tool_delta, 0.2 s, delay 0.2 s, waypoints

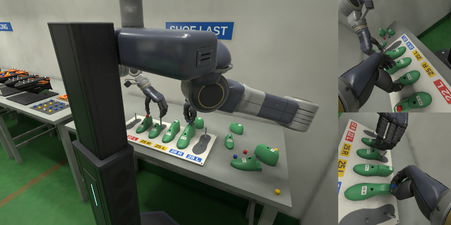R 106 441 790, 1 100 0, -54 0 84, 8, tips 16 35 124, 21 58 125, 4 59 125, -12 53 122, -28 55 109. L -72 415 814, 0 100 -1, -90 0 44, 60, tips 15 -9 125, 21 -84 125, 4 -84 125, -13 -85 122, -28 -87 109. Base. Camera 545, 0 45 89, 100 0 0

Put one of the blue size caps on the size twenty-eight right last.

R499502504501500501492t501511496i499493498m500496498r500500500l500500500 L500500500501499501500t500501500i500500500m500500500r500500500l500501500 B500500500
